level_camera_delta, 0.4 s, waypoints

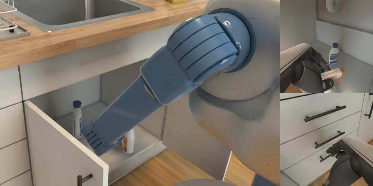R 478 753 1418, -67 74 -3, 5 8 100, 136, tips 21 -16 175, 30 149 177, 6 149 178, -18 150 173, -40 147 146. L 20 834 1300, -10 81 58, 99 0 17, 18, tips 21 -46 176, 29 -85 178, 5 -85 178, -18 -84 173, -39 -81 155. Camera 1105, 4 50 87, 100 -8 0

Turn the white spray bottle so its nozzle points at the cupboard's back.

R500500500t500500500i500500500m500500500r500500500l500500500 L503500505500487500485t502469489i500518494m501509497r500504498l500499500
